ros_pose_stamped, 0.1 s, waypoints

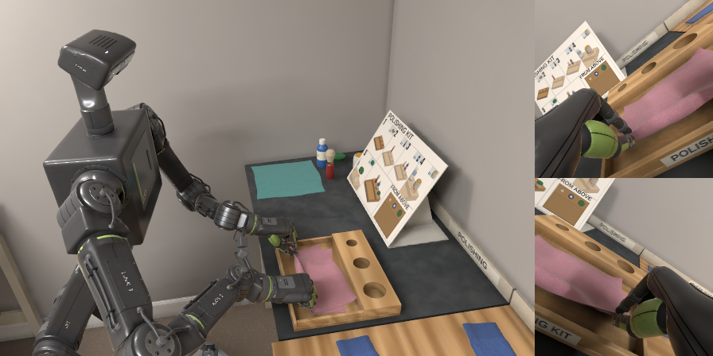R 481 -166 42, 38 17 -91, 91 10 40, 0, tips 15 38 125, 17 52 126, 6 45 63, -10 43 56, -22 42 51. L 458 32 43, 39 4 -92, -91 -10 -39, 0, tips 16 -40 125, 16 -54 126, 7 -45 63, -10 -43 56, -22 -42 51. Base. Camera 404 -964 880, 0 86 -51, 100 -3 -7
right_pose: {position: {x: 0.4814, y: -0.1660, z: 0.0425}, orientation: {x: 0.643, y: 0.736, z: 0.194, w: 0.086}}
right_gripper: {position: 0.0000}
right_thumb: {thumb_x: 0.0150, thumb_y: 0.0378, thumb_z: 0.1254}
right_index: {index_x: 0.0165, index_y: 0.0519, index_z: 0.1257}
right_middle: {middle_x: 0.0062, middle_y: 0.0447, middle_z: 0.0629}
right_ring: {ring_x: -0.0097, ring_y: 0.0433, ring_z: 0.0556}
right_little: {little_x: -0.0219, little_y: 0.0420, little_z: 0.0509}
left_pose: {position: {x: 0.4577, y: 0.0325, z: 0.0434}, orientation: {x: -0.731, y: 0.653, z: -0.136, w: 0.146}}
left_gripper: {position: 0.0000}
left_thumb: {thumb_x: 0.0163, thumb_y: -0.0397, thumb_z: 0.1252}
left_index: {index_x: 0.0163, index_y: -0.0536, index_z: 0.1262}
left_middle: {middle_x: 0.0066, middle_y: -0.0446, middle_z: 0.0629}
left_ring: {ring_x: -0.0101, ring_y: -0.0431, ring_z: 0.0558}
left_little: {little_x: -0.0219, little_y: -0.0420, little_z: 0.0507}
base: {forward: 0.0000, left: 0.0000, turn_left: 0.000}

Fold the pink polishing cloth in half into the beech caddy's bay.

right_pose: {position: {x: 0.4791, y: -0.1661, z: 0.0407}, orientation: {x: 0.645, y: 0.736, z: 0.190, w: 0.081}}
right_thumb: {thumb_x: 0.0160, thumb_y: 0.0505, thumb_z: 0.1214}
right_index: {index_x: 0.0181, index_y: 0.0410, index_z: 0.1225}
right_middle: {middle_x: 0.0062, middle_y: 0.0444, middle_z: 0.0635}
right_ring: {ring_x: -0.0098, ring_y: 0.0436, ring_z: 0.0554}
right_little: {little_x: -0.0214, little_y: 0.0413, little_z: 0.0513}
left_pose: {position: {x: 0.4556, y: 0.0328, z: 0.0417}, orientation: {x: -0.730, y: 0.655, z: -0.132, w: 0.144}}
left_thumb: {thumb_x: 0.0164, thumb_y: -0.0526, thumb_z: 0.1208}
left_index: {index_x: 0.0184, index_y: -0.0414, index_z: 0.1220}
left_middle: {middle_x: 0.0066, middle_y: -0.0438, middle_z: 0.0635}
left_ring: {ring_x: -0.0102, ring_y: -0.0434, ring_z: 0.0557}
left_little: {little_x: -0.0213, little_y: -0.0412, little_z: 0.0514}
base: {forward: -0.0005, left: 0.0001, turn_left: 0.000}
